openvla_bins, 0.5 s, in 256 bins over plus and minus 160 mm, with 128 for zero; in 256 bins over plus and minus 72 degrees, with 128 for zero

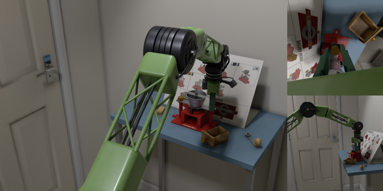R 289 54 1508, 3 89 45, -17 45 -88, 29. Base. Camera 832, -3 -89 -45

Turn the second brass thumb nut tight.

128 128 128 127 111 119 40 128 128 128
